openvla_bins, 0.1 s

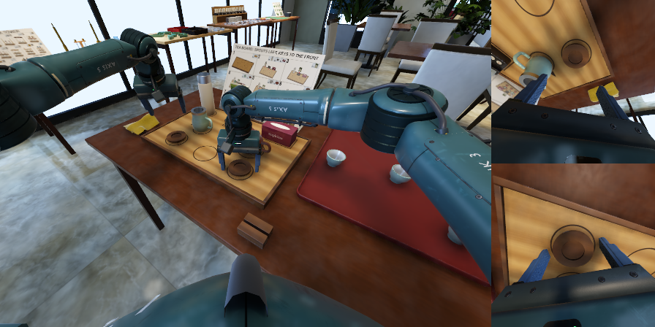R -18 10 565, 0 74 67, -100 -5 6, 94. L -263 -180 611, -7 45 89, -98 12 -14, 94. Base. Head 0 43. Camera 1179, 0 -73 -68

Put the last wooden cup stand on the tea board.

137 119 119 131 132 132 218 128 120 121 128 128 128 219 128 128 128 128 128
